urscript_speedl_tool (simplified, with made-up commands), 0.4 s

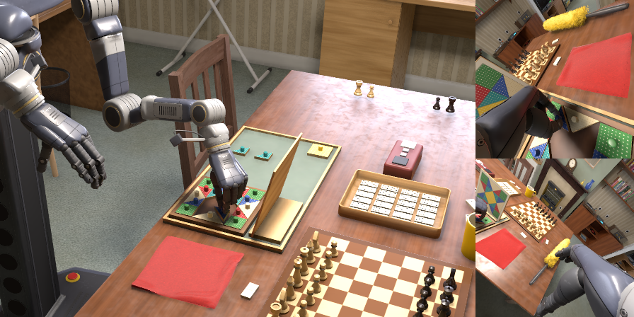R -294 662 1069, 0 100 0, 97 0 -25, 96, tips 15 -12 123, 21 106 124, 4 106 125, -13 107 122, -28 104 102. L -17 967 1408, -1 100 0, -50 -1 87, 1, tips 15 -35 125, 16 -57 126, 6 -45 66, -10 -41 58, -22 -41 53. Base. Camera 1024, 1 51 86, 100 -2 0

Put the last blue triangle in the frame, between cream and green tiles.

right: speedl(in_tool([0.000, 0.000, 0.000, 0.00, 0.00, 0.00]), a=5)
right: rq_move(0)
right: set_thumb([0.000, 0.000, 0.000])
right: set_index([0.000, 0.000, 0.000])
right: set_middle([0.000, 0.000, 0.000])
right: set_ring([0.000, 0.000, 0.000])
right: set_little([0.000, 0.000, 0.000])
left: speedl(in_tool([0.000, 0.001, 0.003, 0.01, 0.00, 0.01]), a=5)
left: rq_move(255)
left: set_thumb([0.000, 0.000, 0.000])
left: set_index([0.000, 0.000, 0.000])
left: set_middle([0.000, 0.000, 0.000])
left: set_ring([0.000, 0.000, 0.000])
left: set_little([0.000, 0.000, 0.000])
set_base([0.000, 0.000, 0.000])
